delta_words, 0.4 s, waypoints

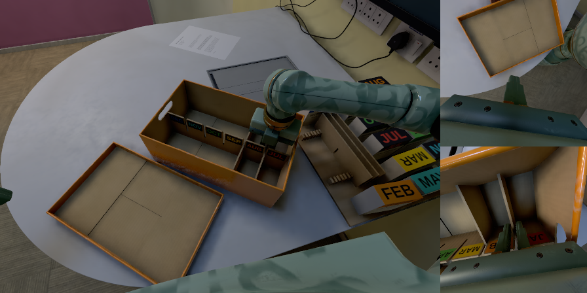R 133 473 300, 0 100 0, 92 0 -40, 13. L -367 320 107, 25 97 -3, 45 -14 -88, 0. Base. Head -11 57. Camera 544, 0 84 54, 100 0 0

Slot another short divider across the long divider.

R right 6 up 94 ccw 1 L right 0
